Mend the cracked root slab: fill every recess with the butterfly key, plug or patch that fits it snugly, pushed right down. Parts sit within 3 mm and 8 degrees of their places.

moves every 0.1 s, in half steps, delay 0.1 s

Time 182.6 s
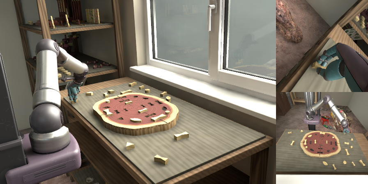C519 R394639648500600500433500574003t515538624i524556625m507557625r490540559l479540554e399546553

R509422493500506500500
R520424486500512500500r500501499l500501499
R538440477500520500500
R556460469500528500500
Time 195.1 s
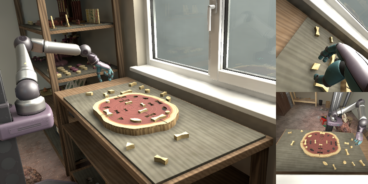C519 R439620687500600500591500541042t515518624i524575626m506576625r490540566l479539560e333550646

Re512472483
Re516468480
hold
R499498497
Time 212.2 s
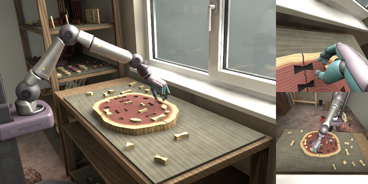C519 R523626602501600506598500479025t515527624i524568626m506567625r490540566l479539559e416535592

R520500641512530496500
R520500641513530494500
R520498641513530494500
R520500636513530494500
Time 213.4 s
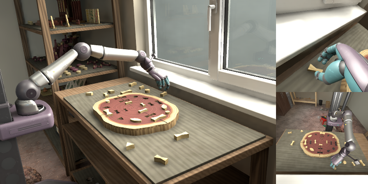C519 R531631658513597519582500442027t515526625i524568626m506568625r490540566l479539560e420562627

hold
hold
R499500497
hold
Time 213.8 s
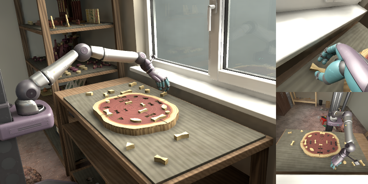C519 R531633658514597519581500442027t515526625i524568626m506568625r490540566l479539560e420563628

hold
hold
hold
R499500496
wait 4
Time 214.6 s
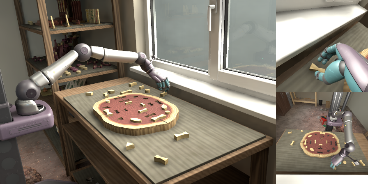C519 R531633658514597519581500442027t515526625i524568626m506568625r490540566l479539560e420563627

R499508497t500507500i500494500m500496501
R499518497
R499530497t500506500i500494500m500495500
R501530498t500505500i500494500m500494500
R500524500t500505500i500494500m500494500
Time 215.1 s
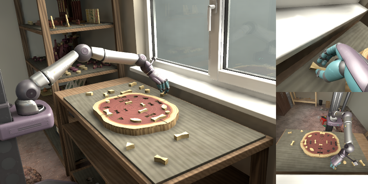C519 R531636658514597519581500442014t515532625i524561626m506563626r490540566l479539560e420564628

R498516499t500505500i500494500m500494500
R498510499t500501499i500498499m500494499
Rt500507497i499496498m500497498
Rt501516495i498493498m500495497r500500497l500500498
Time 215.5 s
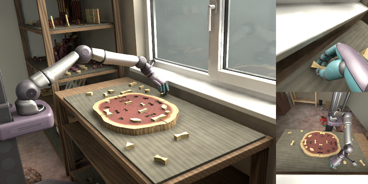C519 R531639658514597519582500442007t515534625i524557625m506557626r490540566l479539560e421566628

Rt502523492i498490497m499493496l501500497
Rt503523491i498490496m499491496r500500497
Ri498489495m499490495r500500497l501501497
Rr500500497
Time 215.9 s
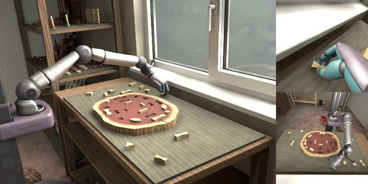C519 R531639658514597519581500442005t515537624i524556626m506557625r490540563l479539557e421566628

Rr500500497l500500498
Rr500500497l500500498
hold
R499486497r500501497l500501498
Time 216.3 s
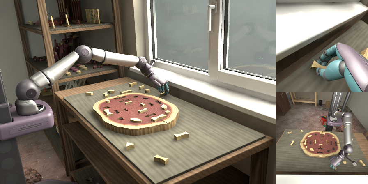C519 R531639658514597519581500442005t515537624i524556625m506557625r490540559l479540553e421566628

R499462497
R498436493
R496420488500496500500r500501499l500501499
R492422476500488500500
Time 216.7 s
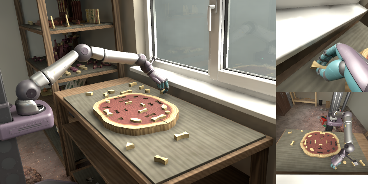C519 R531633658514597519581500442005t515537624i524556625m506557625r490541557l478541552e420564628

R486440461500480500500
R478460443500470500500r499502499
R471480426500462500500
R467490414502454501500
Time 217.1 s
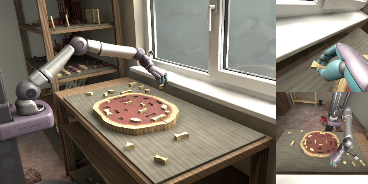C519 R529624652512597521588500452005t515537624i524556625m506557625r490543556l478542551e417554623

R464496409502450501500
R463498406500450500500
R461498406500450500500
R463498408500450500500
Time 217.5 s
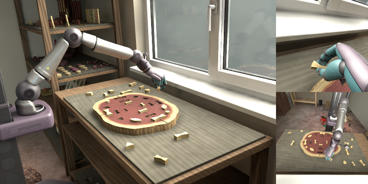C519 R524624637505597523597500478005t515537624i524556625m506557625r490543556l478542551e415540607

R463498408500450500500
R464496409501448498500
R463496406501448498500
R464498409501450498500
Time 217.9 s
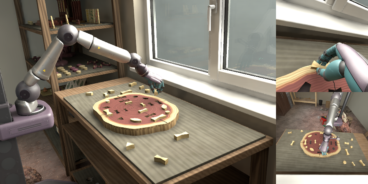C519 R518624622499597524600500506005t515537624i524556625m506557625r490543556l478542551e416534584

R467500414500452500500
R470504424500458500500
R474510436500464500500e499532396
R479516450503472499500e501530420
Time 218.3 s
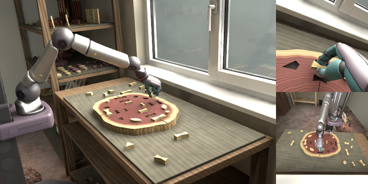C519 R512625607492597522594500533005t515537624i524556625m506557625r490543556l478542551e415537558

R486522467502482501500e505528444
R492520480500490500500
R494518492
R497512497500498500500
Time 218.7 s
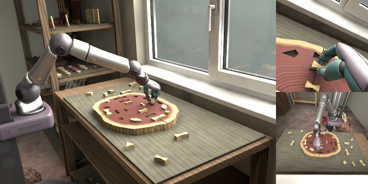C519 R510628603491597522591500541005t515537624i524556625m506557625r490543556l478542551e416540551

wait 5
R497498501
hold
R497498503
hold
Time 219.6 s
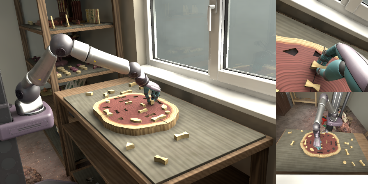C519 R510629603490597522591500541005t515537624i524556625m506557625r490543556l478542551e416541550

hold
hold
R498502499
R498504499501500498500
R498510499
